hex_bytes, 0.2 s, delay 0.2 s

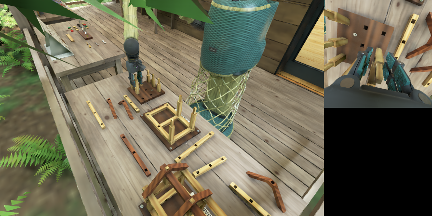R -165 632 904, 0 100 0, -81 0 -58, 38. Base. Camera 743, 0 69 72, 100 0 0

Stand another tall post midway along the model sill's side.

800800800800800800E85800800800
